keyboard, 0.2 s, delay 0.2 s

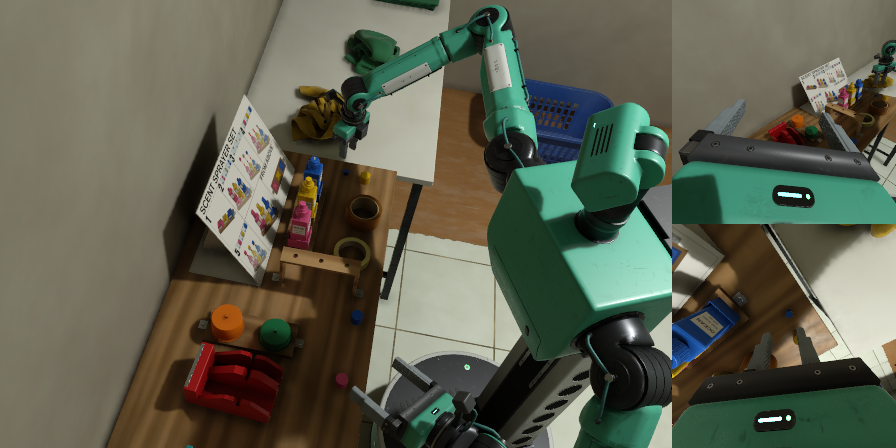R 157 1312 1279, 0 100 0, 61 0 79, 36. L 164 981 434, -72 13 69, 68 38 63, 110. Camera 1426, 7 79 61, 100 -9 0

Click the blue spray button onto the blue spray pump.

R> d1 f19 w3 e15
